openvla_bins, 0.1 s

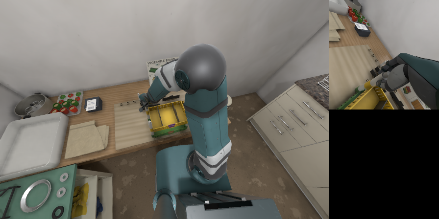R -131 -27 786, 0 53 85, -59 -68 43, 14, tips 15 31 124, 25 60 125, 6 60 125. Base. Head -4 58. Camera 895, 0 -54 -84

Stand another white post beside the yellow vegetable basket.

128 128 128 128 128 128 0 128 124 129 128 131 129 128 130 129 128 128 128 128 128
